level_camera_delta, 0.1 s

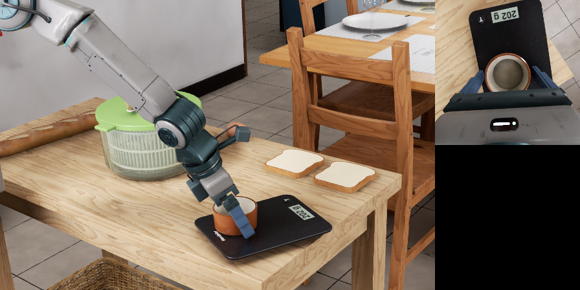R -4 651 1199, 39 91 14, 33 0 -94, 106. Camera 689, -2 39 92, 100 6 0

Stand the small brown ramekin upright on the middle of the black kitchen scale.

R501500500500500500504
